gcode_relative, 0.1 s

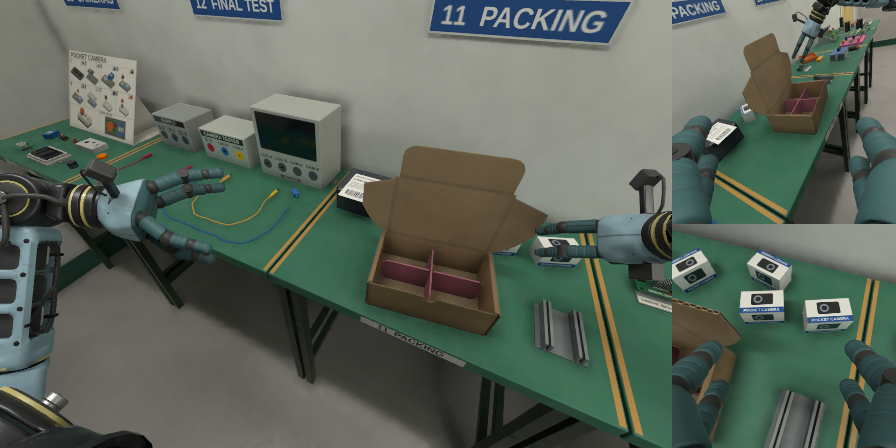R 570 -258 162, 62 13 -77, 19 -98 -1, 97, tips 19 -57 131, 19 57 131, -19 57 131, -19 -57 131. L 380 311 230, 45 -86 -22, -88 -38 -30, 112, tips 19 66 131, 19 -66 131, -19 -66 131, -19 66 131. Base. Camera 131 27 504, 70 24 -67, 32 -95 0

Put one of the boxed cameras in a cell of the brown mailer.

T1 G91 G1 X17.4 Y-11.7 Z-11.0 A0.2 B-1.2 C0.6 S97.5
